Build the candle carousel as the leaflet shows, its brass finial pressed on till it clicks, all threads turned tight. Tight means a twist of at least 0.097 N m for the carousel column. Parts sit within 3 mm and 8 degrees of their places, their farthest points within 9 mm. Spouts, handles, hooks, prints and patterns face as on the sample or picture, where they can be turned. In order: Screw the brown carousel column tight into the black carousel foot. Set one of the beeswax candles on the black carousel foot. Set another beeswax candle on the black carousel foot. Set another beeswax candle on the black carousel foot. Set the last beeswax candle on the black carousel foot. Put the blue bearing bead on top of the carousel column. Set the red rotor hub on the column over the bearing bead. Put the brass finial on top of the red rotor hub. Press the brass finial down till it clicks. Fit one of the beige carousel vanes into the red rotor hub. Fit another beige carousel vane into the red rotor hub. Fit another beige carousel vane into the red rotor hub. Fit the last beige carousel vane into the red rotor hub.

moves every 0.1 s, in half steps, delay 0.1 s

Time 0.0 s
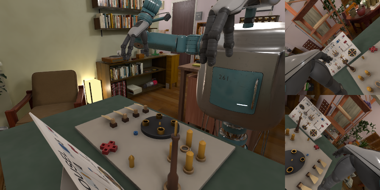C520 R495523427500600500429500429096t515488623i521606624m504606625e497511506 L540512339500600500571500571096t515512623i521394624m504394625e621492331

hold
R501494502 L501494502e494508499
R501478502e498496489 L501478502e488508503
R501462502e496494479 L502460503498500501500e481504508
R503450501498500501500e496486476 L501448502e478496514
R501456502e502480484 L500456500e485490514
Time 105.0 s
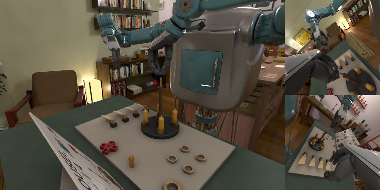C520 R469537444500600500530500405035t515522624i521572625m504572625e470512532 L516533396499600499577500436008t516467624i524442625m506447625e593476340

L501510502
L500508500
hold
hold
hold
L497504499
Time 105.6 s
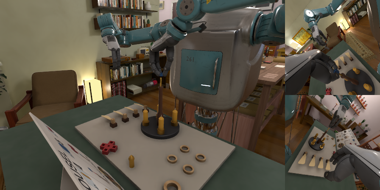C520 R469537444500600500530500405035t515522624i521572625m504572625e470512532 L516534396499600500577500436008t516467624i524443625m506447625e593477340

L497506499
L497506499
L500506500
L500508500
L500512500
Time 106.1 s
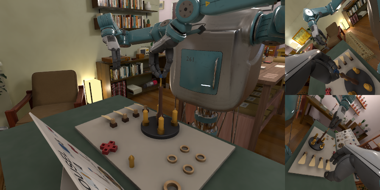C520 R469537444500600500530500405035t515522624i521572625m504572625e470512532 L516536396499600500577500436008t516467624i524443625m506447625e592478340

hold
hold
hold
L500510500
L500522500
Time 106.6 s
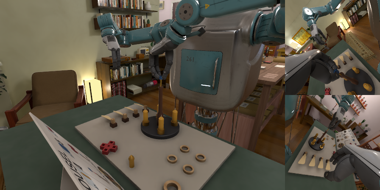C520 R469537444500600500530500405035t515522624i521572625m504572625e470512532 L516538396499600500577500436008t516467624i524443625m506447625e592478339

L500530500
L500530500
L500524500
L500518500e497500502
L500510500
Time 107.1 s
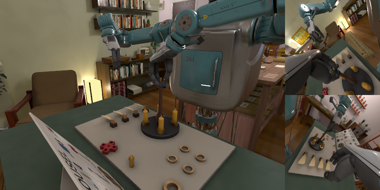C520 R469537444500600500530500405035t515522624i521572625m504572625e470512532 L516544396499600500577500436008t516468624i524443625m506447625e591481339

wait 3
L500502500t500493498i499503499m500502499
Lt500501500i500501500m500501500
L500500500i500499500m500499500
L502498499t500501500i500498500m500498500
L502482499t500501500i500497500m500497500
L500464500t500502500i500497500m500497500
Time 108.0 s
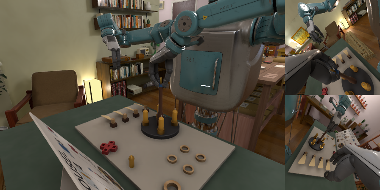C520 R468537444500600500530500405035t515522624i521572625m504572625e470512532 L516543396500600500577500436013t516470625i524441625m506445625e591480339

L498454501t500507500i500492500m500486500
L497458499t500512500i500487500m500482500
L489480491t500516499i500483500m500480500
L479506483502494499500t500515499i500484500m500484500
L464532474500478500500t500508500
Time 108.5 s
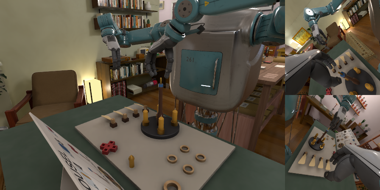C520 R469537444500600500530500405035t515522624i521572625m504572625e470512532 L513536395500600500578500437050t515486624i524422625m506422625e591479340

L451548465500462500500e476494511
L444560458500448500500
L436568454500440500500
L432572451498438501500
L431574450498438501500
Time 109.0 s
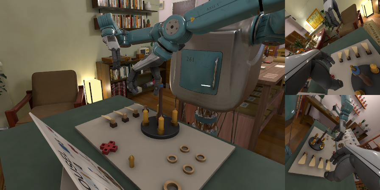C520 R469537444500600500530500405035t515522624i521572625m504572625e470512532 L498552384501600500598499478058t515490625i524417625m506417625e581479345

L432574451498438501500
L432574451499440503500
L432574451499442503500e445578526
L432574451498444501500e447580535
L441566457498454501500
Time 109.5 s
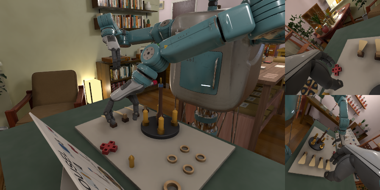C520 R469537444500600500530500405035t515522624i521572625m504572625e470512532 L480572371501600500595499532058t515490625i524417625m506417625e565496352

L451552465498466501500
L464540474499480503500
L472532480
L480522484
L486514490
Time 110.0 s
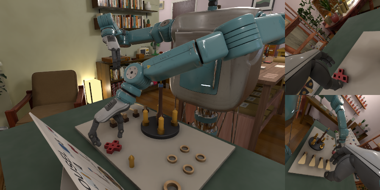C520 R469537444500600500530500405035t515522624i521572625m504572625e470512532 L470582364500600500589500546058t515490625i524417625m506417625e558506360

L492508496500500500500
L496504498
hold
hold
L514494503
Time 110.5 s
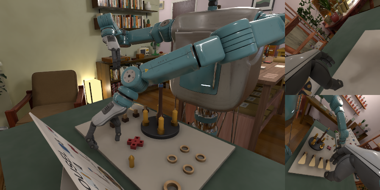C520 R469537444500600500530500405035t515522624i521572625m504572625e470512532 L469583364500600500589500546058t515490625i524417625m506417625e558508361

L529488507
L551484512500498500500e529466464
L569486517500496500500
L574492518500496500500
L568502520499496498500
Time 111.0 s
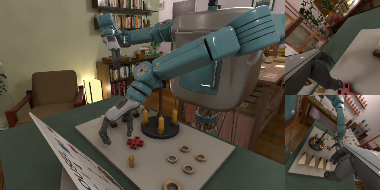C520 R469537444500600500530500405035t515522624i521572625m504572625e470512532 L483580367499600500588501548058t515490625i524417625m506417625e566501352

L549510516501496497500e528512477
L531512511e521522484
L518512505
L508508502500500500500
L504508502
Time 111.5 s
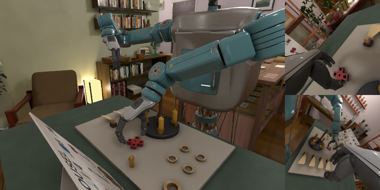C520 R469537444500600500530500405035t515522624i521572625m504572625e470512532 L491583370500600500587500550058t515490625i524417625m506417625e571504348

hold
L500502500
hold
hold
L500512500
L500524500
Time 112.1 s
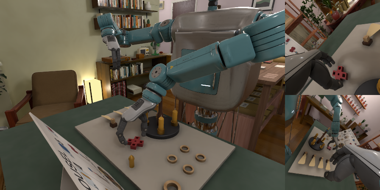C520 R469537444500600500530500405035t515522624i521572625m504572625e470512532 L492584370500600500587500550058t515490625i524417625m506417625e571505348

L501524502
L501516502
L500510500
L499506498
hold
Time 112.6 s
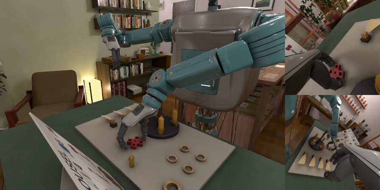C520 R469537444500600500530500405035t515522624i521572625m504572625e470512532 L492588370500600500587500550058t515490625i524417625m506417625e570508349

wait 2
Lt500494500i500506500m500505500
hold
Lt500494500m500505500
Lt500496500i500505500m500505500
Lt500496500m500505500
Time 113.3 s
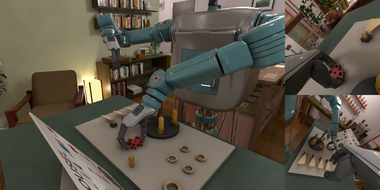C520 R469537444500600500530500405035t515522624i521572625m504572625e470512532 L492588370500600500587500550046t516484625i524423625m506422625e570508349

Lt500496500i500505500m500505500
Lt499496500i500504500m500505500
Lt499500500i500504500m501500500
Lt500496499i499500500m500501499
Lt501491498i499501500m500503499
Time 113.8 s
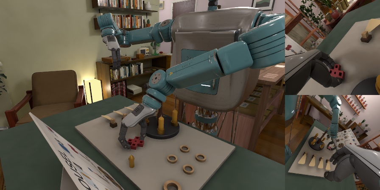C520 R469537444500600500530500405035t515522624i521572625m504572625e470512532 L492588370500600500587500550039t515482625i524429625m507427625e570508348

Lt501489498i500502500m500505499
Li500504499
L498492501t501491499i500506499m499506499
L497476502t501490499
L491452508
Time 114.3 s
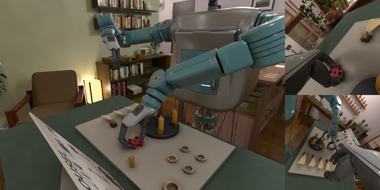C520 R469537444500600500530500405035t515522624i521572625m504572625e470512532 L491587370500600500587500550036t516479624i523428625m507428625e570507348

L481428515t501489498e487454506
L477414523e483444511
L480408528e487440513
L485406529500502500500
L491410530500506500500
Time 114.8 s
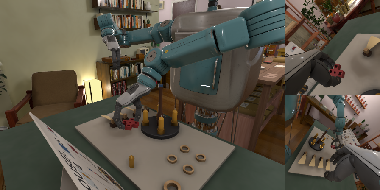C520 R468537444500600500530500405035t515522624i521572625m504572625e470512532 L487566375500600500587500550036t516479624i523428625m506428625e568493351

L499412532500512500500
L509408535500516500500
L522408541500522500500e521442498
L536414543500526500500t500489498m500506498
L553426544500532500500i500506499
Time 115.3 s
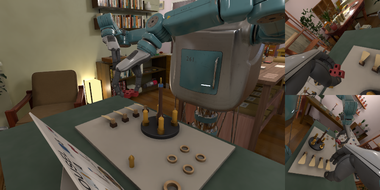C520 R469537444500600500530500405035t515522624i521572625m504572625e470512532 L490542385500600500593501537036t516479624i523428625m506428625e572479350

L571442542502534499500
L580460538501534497500
L584480533499534498500e557484474
L574498525500530500500
L555508519502524499500
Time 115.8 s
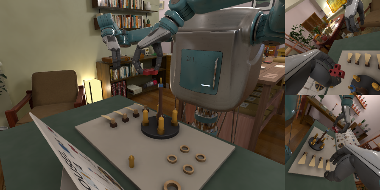C520 R469537444500600500530500405035t515522624i521572625m504572625e470512532 L509531395499600499600501507036t516479624i523429625m507428625e586474343

L533512510502516499500
L512514504502508499500
L503512501
L500508500501500497500
L499504498
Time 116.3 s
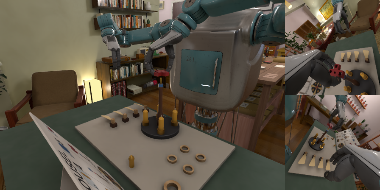C520 R468537444500600500530500405035t515522624i521572625m504572625e470512532 L515533396500600500600500497036t516479624i523429625m507428625e589476341

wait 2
L500500500
hold
L501502502500502500500
L501504502
L498504501500502500500
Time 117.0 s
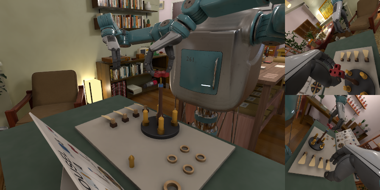C520 R469537444500600500530500405035t515522624i521572625m504572625e470512532 L515534396500600500600500496036t516479624i523429625m507428625e589477341

L498504501
L501506502
L501510502
L500510500
hold
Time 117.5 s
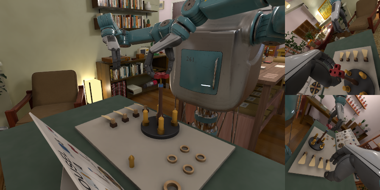C520 R469537444500600500530500405035t515522624i521572625m504572625e470512532 L515536397500600500600500495036t515479624i523429625m507428625e588478341

hold
hold
L500514500
L500526500
L500526500
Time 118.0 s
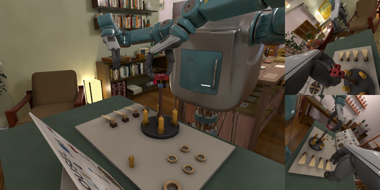C520 R469537444500600500530500405035t515522624i521572625m504572625e470512532 L515538397500600500600500495036t515479624i523429625m507428625e588480341

L501520502
L501512502t502489498m499506498
hold
Lt502493499i501503499m499504499
Lt502492499i501504499
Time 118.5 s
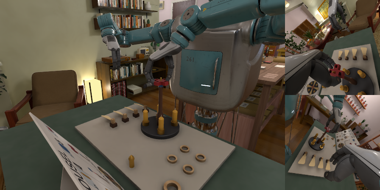C520 R469537444500600500530500405035t515522624i521572625m504572625e470512532 L515542397500600500600500495036t515479624i524428625m506428625e587481341

Lt501493499i500503499
L500500500t500498500i500502500m500501500
Lt500501500i499500500m500499500
Lt500501500i500499500m500499500
Lt500502500i500498500m500498500
Lt500502500i500497500m500498500
Lt500504500i500496500m500496500
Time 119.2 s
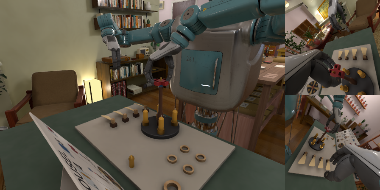C520 R469537444500600500530500405035t515522624i521572625m504572625e470512532 L515542397500600500600500495041t515481625i523426625m507426625e587481341

hold
hold
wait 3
L500496500
L500482500
L499466498e509474503
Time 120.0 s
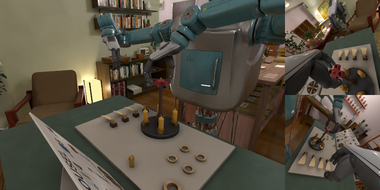C520 R469537444500600500530500405035t515522624i521572625m504572625e470512532 L515541397500600500600500495047t515485625i523423625m507422625e587481341

L498462494
L496470486
L485488462
L474506438
L467528421
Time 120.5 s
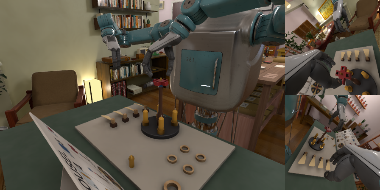C520 R469537444500600500530500405035t515522624i521572625m504572625e470512532 L513534391500600500600500495048t515485625i523423625m507422625e591479340

L464544416e510536486
L462556417e507536488
L463562419e497542492
L464568423e494542494
L466574427
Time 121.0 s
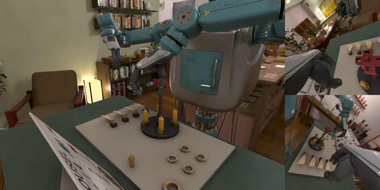C520 R469537444500600500530500405035t515522624i521572625m504572625e470512532 L503548369501600500600499495048t515485625i523423625m507422625e591489337

L465574429
L468576433
L468574437499498503500
L470570443
L478556455
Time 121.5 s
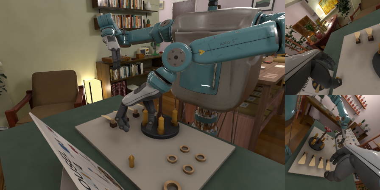C520 R469537444500600500530500405035t515522624i521572625m504572625e470512532 L494568351500600500600500496048t515485625i523423625m507422625e586503338

L486540471
L491526482e487512506
L493516490
hold
L499504498
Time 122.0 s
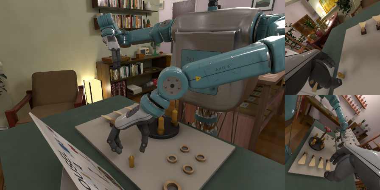C520 R468537444500600500530500405035t515522624i521572625m504572625e470512532 L490576345500600500600500496048t515485625i523423625m507422625e583507340

L499502498
hold
hold
hold
L501516502t500493500i500505500m500505500
